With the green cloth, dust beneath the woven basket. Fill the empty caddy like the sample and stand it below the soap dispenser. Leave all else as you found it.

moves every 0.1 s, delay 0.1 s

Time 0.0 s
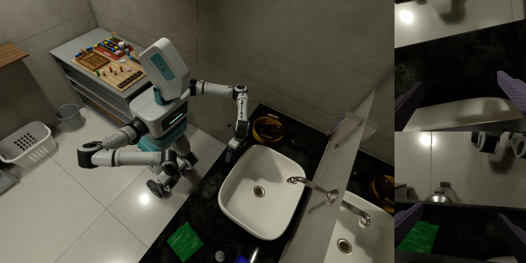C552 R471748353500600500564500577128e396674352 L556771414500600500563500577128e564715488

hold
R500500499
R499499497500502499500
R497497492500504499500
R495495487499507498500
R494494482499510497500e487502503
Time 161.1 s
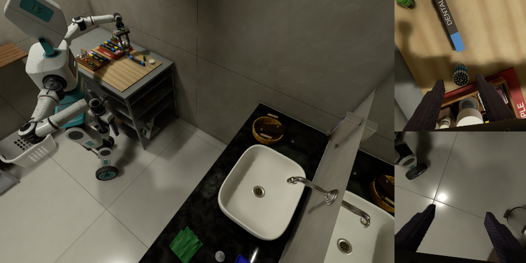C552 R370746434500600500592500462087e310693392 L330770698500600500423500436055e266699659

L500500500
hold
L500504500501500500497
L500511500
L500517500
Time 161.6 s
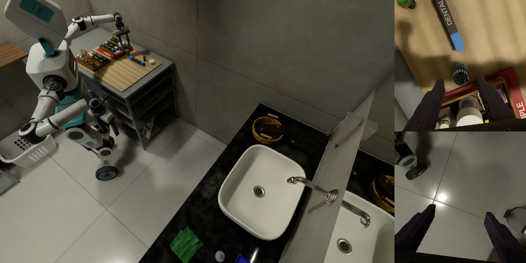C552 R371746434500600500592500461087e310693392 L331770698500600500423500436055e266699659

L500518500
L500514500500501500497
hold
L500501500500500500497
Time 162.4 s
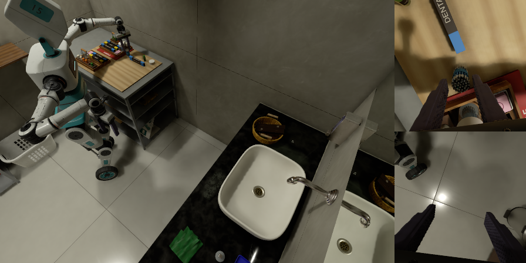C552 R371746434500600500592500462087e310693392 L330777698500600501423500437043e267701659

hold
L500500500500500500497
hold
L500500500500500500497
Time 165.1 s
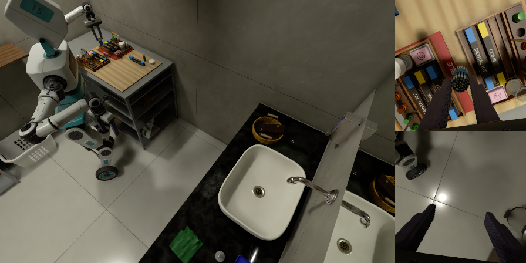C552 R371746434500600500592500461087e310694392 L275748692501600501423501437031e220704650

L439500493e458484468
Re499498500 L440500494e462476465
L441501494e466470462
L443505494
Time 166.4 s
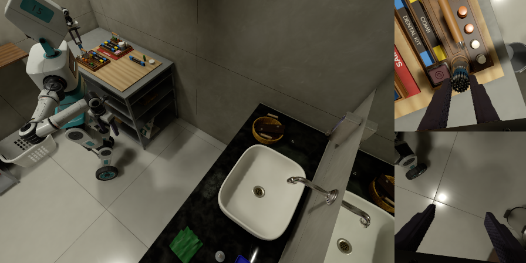C552 R371746434500600500592500462087e310693392 L230756687500600500423500437031e191694623

L500509500
L500510501
L500513501
L500515500
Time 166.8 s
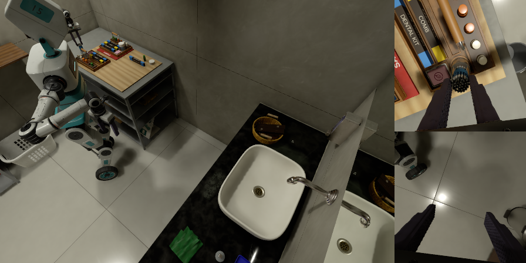C552 R371746434500600500592500462087e310693392 L230760687500600500423500437031e191695623

L500517500e500507501
L500517500
L500517500
L500517500
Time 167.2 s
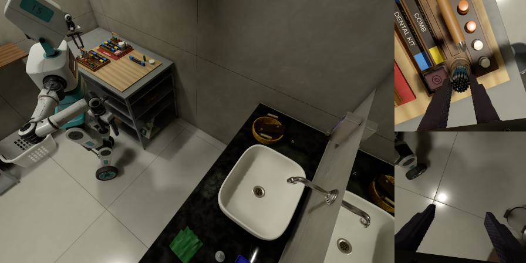C552 R371746434500600500592500462087e310693392 L230767687500600500423500437031e191697623

L500517500
L500516500
L500510500
hold
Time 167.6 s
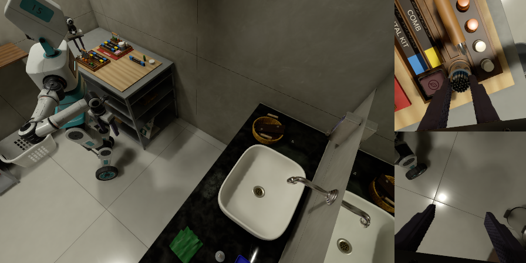C552 R371746434500600500592500462087e310693392 L230774687500600500423500437031e191698623

hold
L500501500500500500514
hold
hold
hold
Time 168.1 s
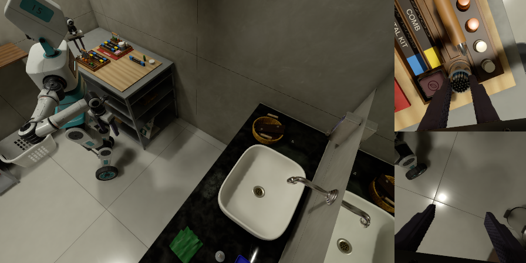C552 R371746434500600500592500462087e310693392 L230775687500600501423500437037e191698623

hold
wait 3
L500491500e500502500
L503482499500499500500
L518474498499496499500
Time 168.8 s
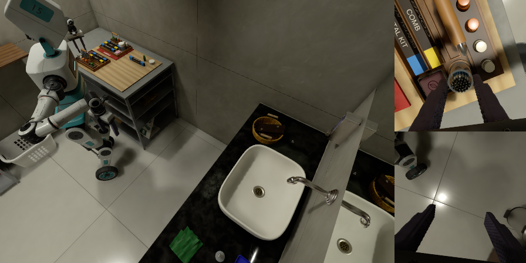C552 R371746434500600500592500461087e310693392 L230774687500600500423500437045e191698623

L534471496498492498504
L549480495498489498500
L557492493497487498507e519503526
Re500500500 L561499493497486497500
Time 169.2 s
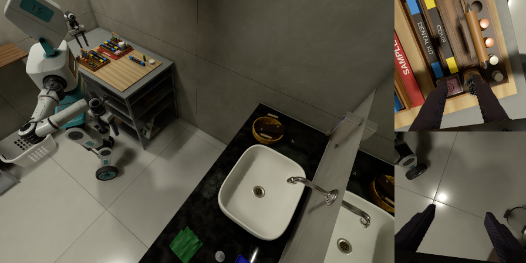C552 R371746434500600500592500462087e310693392 L243763686502600499430501428045e195696628

L562500494498486496500
L562500493498486496500
L561500493498486496505
L561500494498485496500
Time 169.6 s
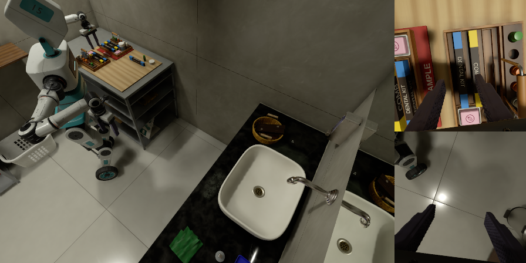C552 R371746434500600500592500462087e310693392 L271763683507600496447500415052e206698640

L561500495498485496500
L561500494499486496500
L561500494499486496505
L562500494499486496500
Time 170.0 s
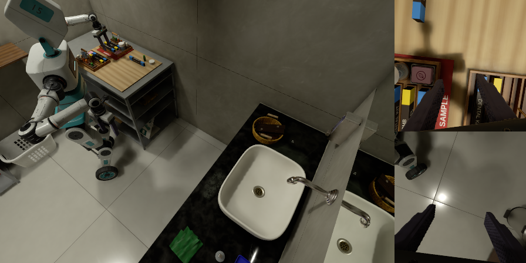C552 R371746434500600500592500462087e310693392 L298763680513599495467500406057e221698651

L562500494500486496503
L561500495500486495500
L561499495500485495500
L561499495500485495500e544501508
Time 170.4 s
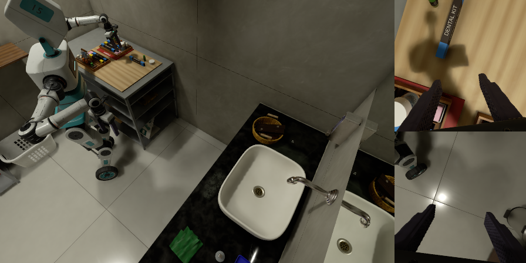C552 R371746434500600500592500462087e310693392 L325763677519598498488500401065e240699658

Re500501500 L561500495501486496505e546499504
L561500495501486496500
L561500495501486496500
L561499496501486495500
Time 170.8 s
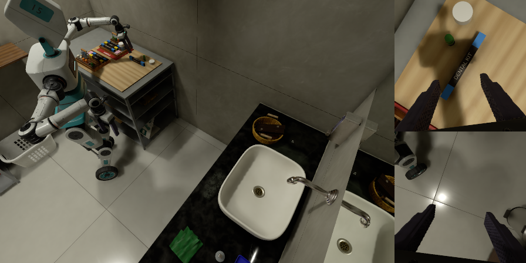C552 R371746434500600500592500462087e310693392 L352763674525597502510500400070e261700660

L560500496502486495505
L559506496502486496500
L556514496502487496500
L543529498502490497500
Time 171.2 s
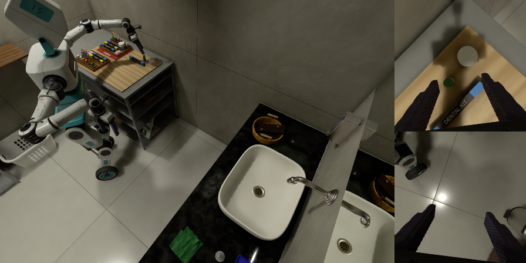C552 R371746434500600500592500461087e310693392 L379764672529595509531500405075e285701655

L527540500502493498500
L512536501501497498500
L503525502
L499513502
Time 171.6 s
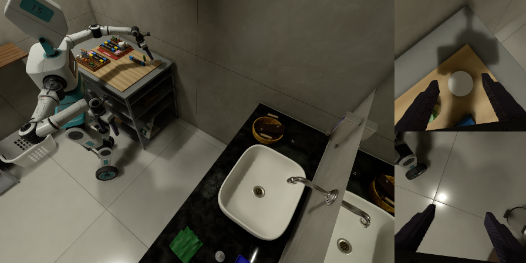C552 R371746434500600500592500462087e310693392 L392778671530594514541500409075e298707648

hold
hold
hold
hold
L500505500500499500500
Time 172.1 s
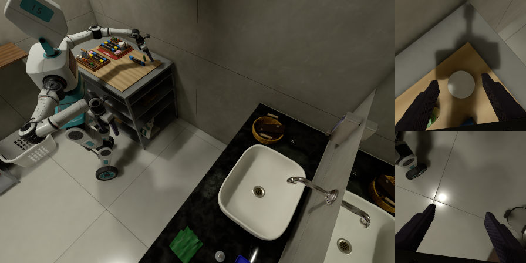C552 R371746434500600500592500462087e310693392 L392781671531594514541500409075e298709648

L500510500
L500518500
L500522500
L499519500
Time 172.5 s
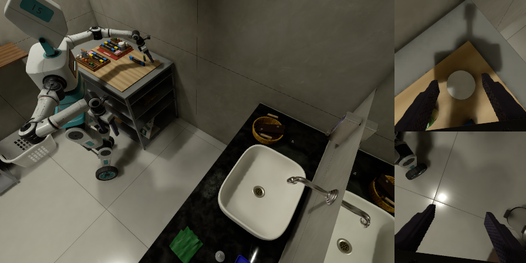C552 R371746434500600500592500462087e310693392 L392785671531594515542500409075e298711647

L500513500
L500507500
L500502500
hold
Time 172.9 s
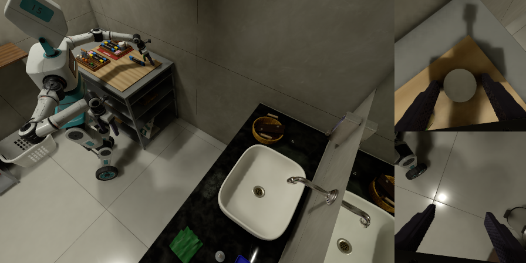C552 R371746434500600500592500462087e310693392 L392792671531594515542500409075e299714646

L500500500500500500469
hold
hold
hold
hold
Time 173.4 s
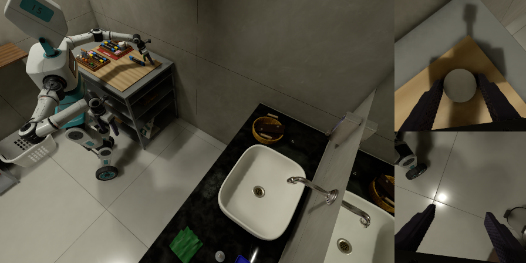C552 R371746434500600500592500462087e310693392 L392792671531594515542500409053e299714646

hold
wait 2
L500491500
L500481500
L500466501
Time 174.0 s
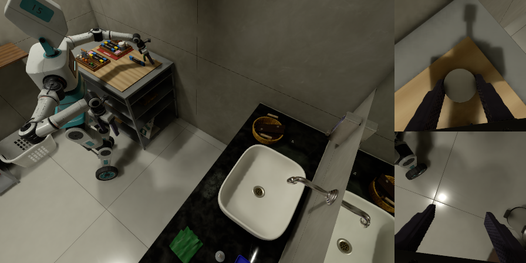C552 R371746434500600500592500462087e310693392 L392789671531594515542500409053e299713646

L499453500
L495445500500501500500e492474508
Re500500500 L488446501500502500500e485474511
L473456503499505500500
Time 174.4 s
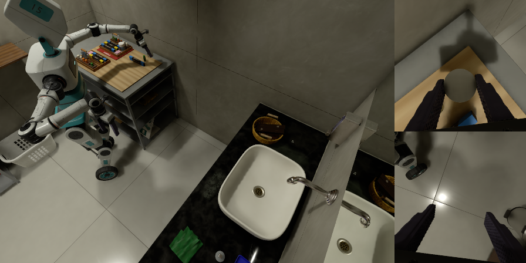C552 R371746434500600500592501462087e310692392 L391768672532594515541501409053e296705649

L457469504499508500500
L448482505500510499500
L443494506500511499500
L442500506499511500500
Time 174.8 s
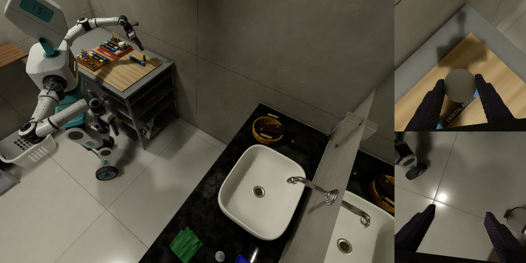C552 R371746434500600500592500461087e310693392 L371756674535593511529501404053e277699657

L441501505499511500500
L441501505500512499500
L441500506500512499500
L442500506500511500500
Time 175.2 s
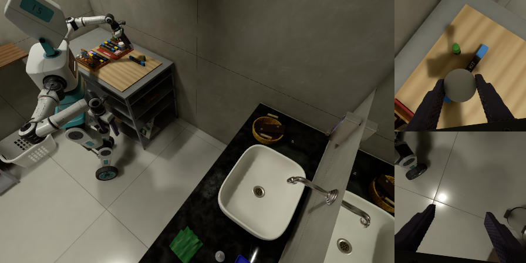C552 R371746434500600500592500462087e310693392 L346756676538592506512501401053e250700660

L442501505499511500500
L441501506499511499500
L441500506500511499500e453499480
L442500505500511500500e457502478
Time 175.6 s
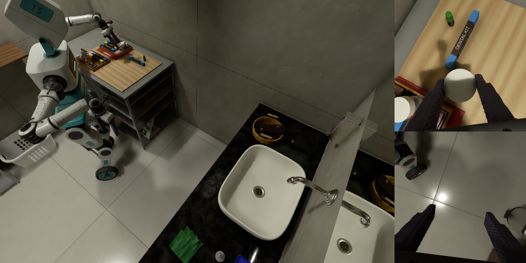C552 R371746434500600500592500462087e310693392 L320756679540592499496501400053e226698653

L442500506499511500500e463502477
L442500506499511499500e467502477
L442500506500511499500e471503476
L442500505500511500500e475503478
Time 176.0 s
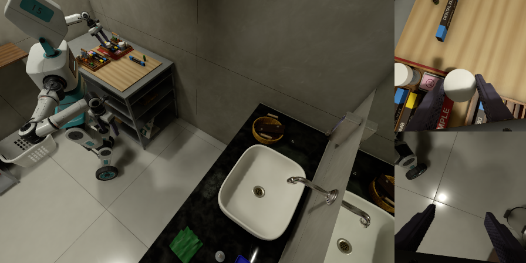C552 R371746434500600500592500462087e310693392 L294756681541591492480501402053e209699643

L441500505499511500500e480503480
L441500506499511499500e484504483
L442500506500511499500
L442500505500511500500
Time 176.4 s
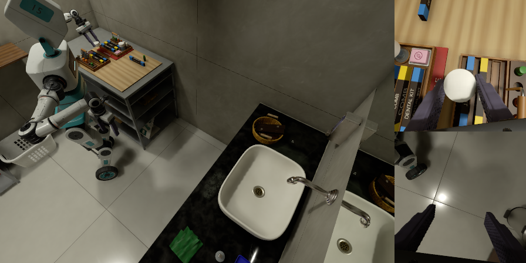C552 R371746434500600500592500462087e310693392 L268756684541590485464500407053e199701633

L442500506500511500500
L441503506499511500500e497500496
L443507505499511500500e500501500
Re501500500 L453519505500509500500e501504502
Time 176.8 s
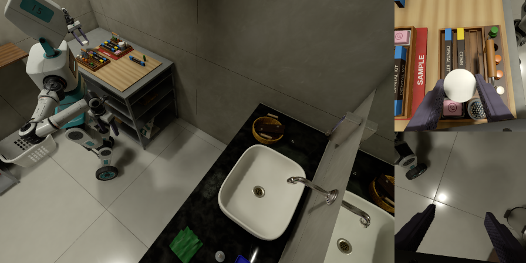C552 R371746434500600500592500461087e310693392 L243756686539589477449500414053e195701629

L465530504500507501500e503506503
L481530503500504501500e503509502
L494522502e502507502
L499511501
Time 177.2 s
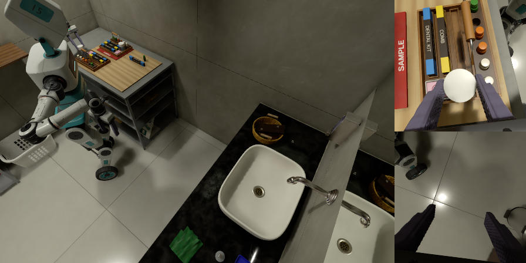C552 R371746434500600500592500461087e310694392 L230768687537589474442500419053e196704630

hold
hold
L500504500
L499508499
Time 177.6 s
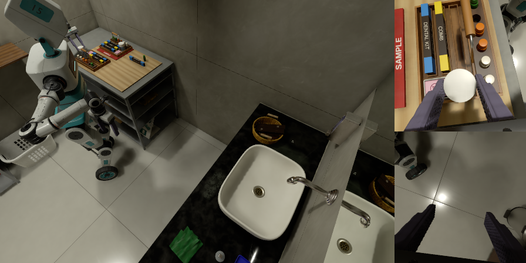C552 R371746434500600500592500461087e310694392 L230769687537589474442500419053e197704630

L499509499
L500507500
L502504499
L503502498501500501500
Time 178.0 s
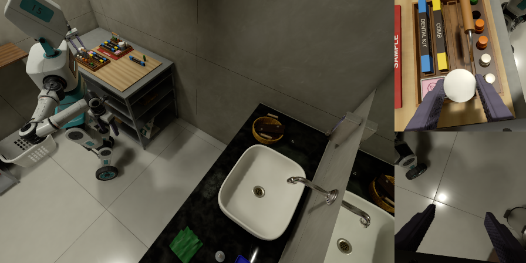C552 R371746434500600500592500462087e310694392 L230773687537589474442500419053e197705630

L502502498504500505500
L502502499506500508500
L501501500505500506500
L500501501502500503500
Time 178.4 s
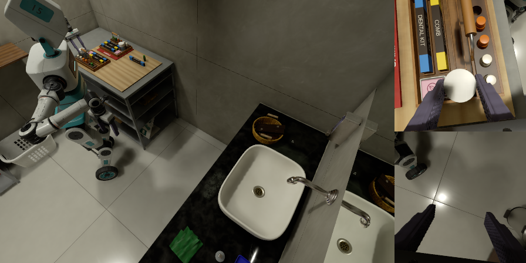C552 R371746434500600500592500461087e310694392 L231774686529593479442500419053e194704628

hold
hold
hold
L500504500
L500508500
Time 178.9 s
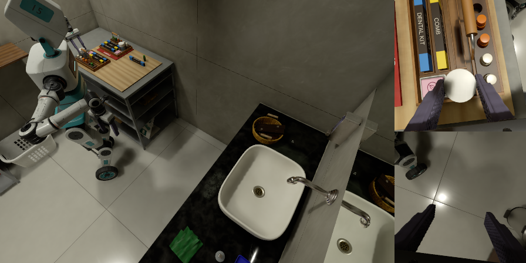C552 R371746434500600500592500462087e310694392 L230774687528594480442500419053e194703627

L500511500
L499513500
hold
hold
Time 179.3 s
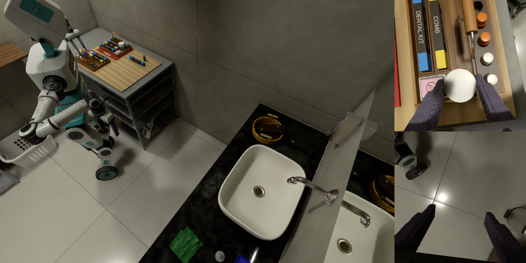C552 R371747433500600500592500462087e310693392 L230776687528594480442501419053e194704628

L500504500
L500500500
L500499500
hold
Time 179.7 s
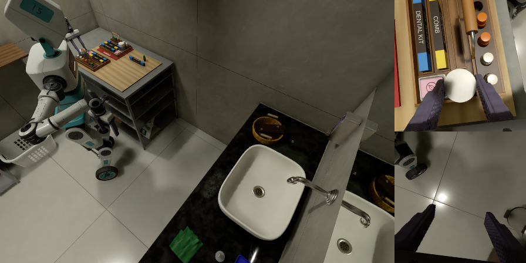C552 R371747434500600500592500462087e310694392 L230776687528594480442500419053e194703627

hold
hold
L500500500500500500513
hold
hold
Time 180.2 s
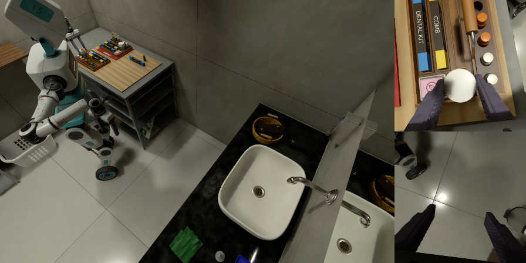C552 R371746434500600500592500461087e310694392 L230775687528594480442500419053e194703627

hold
hold
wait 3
L500492500
L500482500e499496499
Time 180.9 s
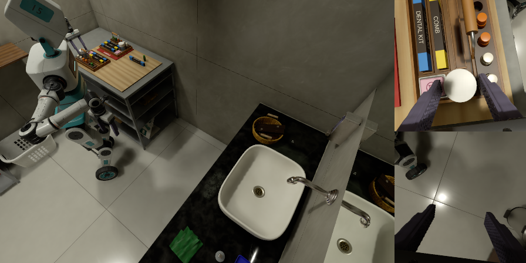C552 R371746434500600500592500462087e310694392 L230775687528594480442500419066e194703627

L502468499e498493497
L507457499501500501500e499489500
L521456498501501502500
L536463498501501503496
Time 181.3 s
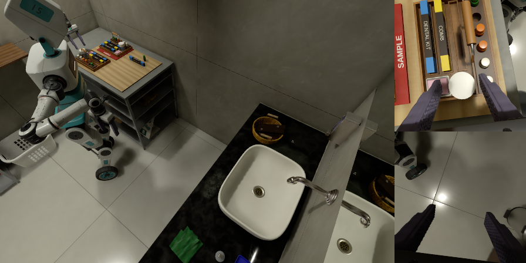C552 R371746434500600500592500462087e310693392 L232762686527594481442501419066e194700627

L548477497502500503500
L554490497502500503493
L556498497502500503500e517500520
L557501497503500503497e521502523
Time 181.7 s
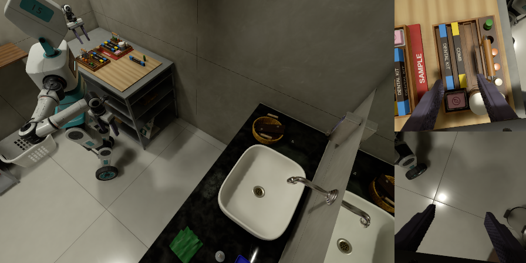C552 R371746434500600500592500462087e310693392 L251751685522596484441500419059e198695632

L557501497503500503500e524501524
L557500497503500504500e528500525
L557500497503500504500e533501526
L556501497503500503495e538503526
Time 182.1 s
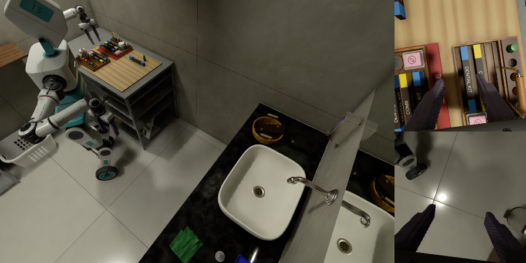C552 R371746434500600500592500462087e310693392 L276751684516598488441500419056e209696643

L556501497503500503500
L556500497503500503497
L556500497503500504500
L556500497503500504500
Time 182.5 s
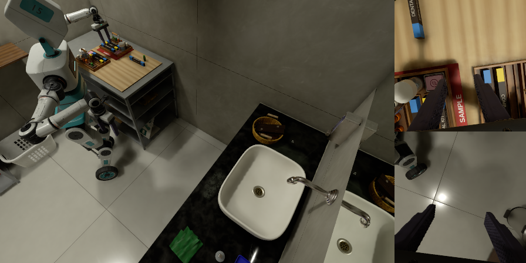C552 R371746434500600500592500461087e310693392 L301752682511599492441500419048e228697654

L557501497503500503500
L556501497503500503495
L555504497503500503500e558502503
L554510497504500503500e556502498
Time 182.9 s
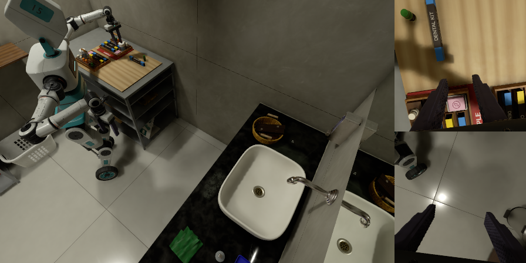C552 R371746434500600500592500462087e310693392 L326752681504600496441499419043e253701660

L545525498503500503500e547504495
L534540499502500502500e534510494
Re500500500 L519548500502500500500e516515496
L506549500
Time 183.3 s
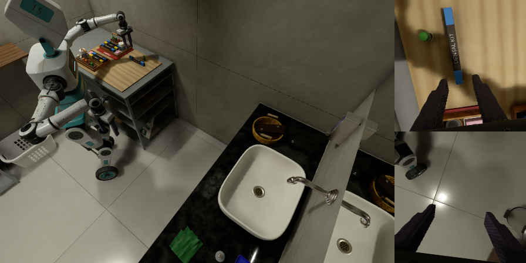C552 R371747434500600500592500462087e310694392 L346762680499600499442499419043e275703658

L500538501
L499524501
L500511500
hold
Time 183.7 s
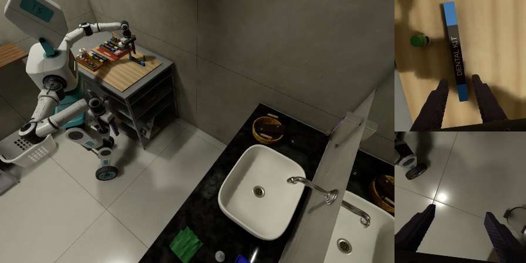C552 R371746434500600500592500462087e310693392 L347779680500600500442500419043e276708657

L499500500
hold
hold
hold
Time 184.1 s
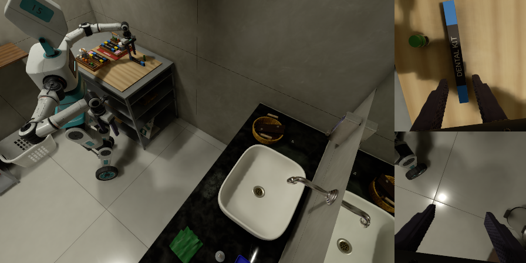C552 R371746434500600500592500462087e310693392 L347779680500600501442501419043e275709657

L500509500
L500519500
L500523500
L500520500
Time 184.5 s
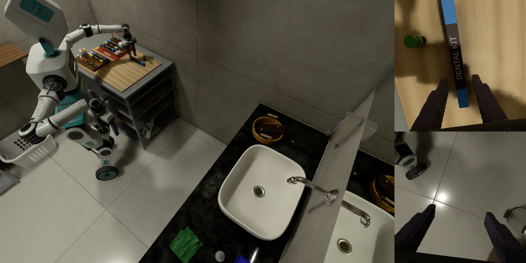C552 R371746434500600500592500462087e310693392 L347785680500600500442500419043e276710657

L500512500
L500504500500500500500
hold
L500500500500500500475
hold
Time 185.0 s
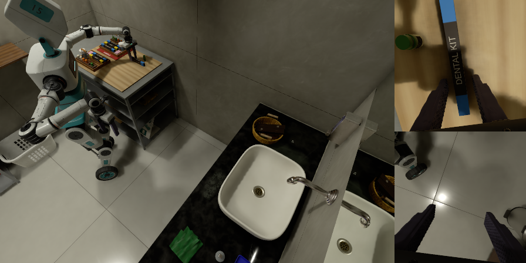C552 R371746434500600500592500462087e310693392 L347789680500600500442500419043e276712656

hold
hold
hold
L500500500500500500497
